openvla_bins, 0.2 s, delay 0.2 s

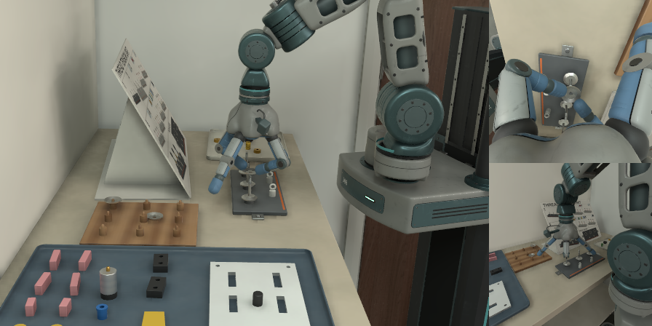R 12 31 1298, -4 95 32, -82 -21 53, 22, tips 0 -21 127, 123 0 139, 0 21 127, -125 0 137. Base. Camera 504, 4 -95 -32

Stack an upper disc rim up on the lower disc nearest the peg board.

128 130 130 128 128 128 12 128 128 128 128 128 128 128 128 128 128 128 128 128 128 128
